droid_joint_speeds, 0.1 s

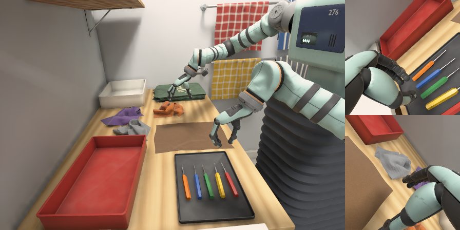R joints 30 57 -37 109 56 -79 72, 488 -275 926, 0 0 -100, 100 0 0, 81, tips 13 -10 103, 18 89 104, 3 90 105. L joints 29 34 -32 117 53 -106 78, 459 153 948, 0 0 -100, -100 8 0, 20, tips 13 -24 104, 18 -55 105, 4 -58 105. Torso joints 329. Base. Camera 678 592 1258, -15 -89 -43, -98 19 -5

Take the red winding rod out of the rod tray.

[0.00, 0.00, 0.00, 0.00, 0.00, 0.00, 0.00, 0.00, 0.000, 0.000, 0.000, 0.000, 0.000, 0.000, 0.000, 0.000, 0.000, -0.22, 0.06, -0.18, -0.14, -0.38, 0.59, -0.32, 0.72, -0.007, 0.063, 0.017, 0.000, -0.052, 0.008, 0.000, -0.019, 0.010, 0.000, 0.000, 0.000, 0.00]
